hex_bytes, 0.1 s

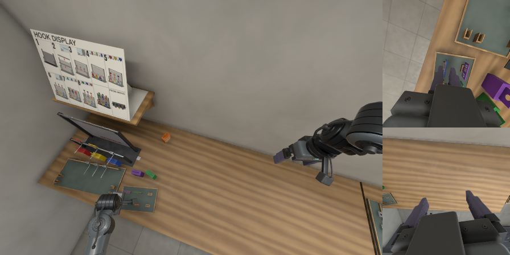R 363 520 143, 0 100 0, 100 0 -7, 94. L -375 873 9, -17 98 2, 10 0 100, 17. Head 4 62. Camera 948, 0 88 47, 100 0 0

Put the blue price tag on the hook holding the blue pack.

7FF8008008008008000007FF7FA805800800800D0A800800
